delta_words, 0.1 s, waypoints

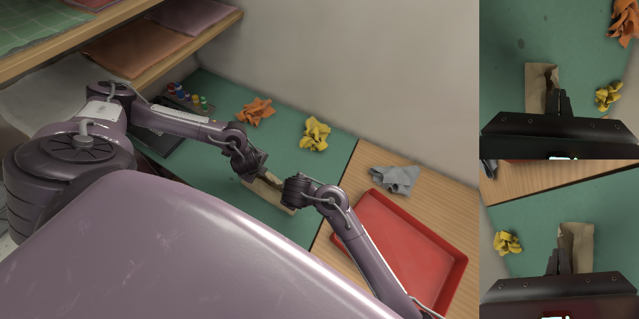R 196 637 249, 26 89 37, -51 45 -73, 2. L 69 638 338, 26 89 37, 51 -45 73, 2. Base. Head 35 59. Camera 748, 0 86 51, 100 0 0

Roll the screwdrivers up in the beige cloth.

R left 7 down 2 near 11 tipnear 1 tipleft 1 open 2 L left 8 down 2 near 11 tipnear 1 tipleft 1 open 2 B500499500
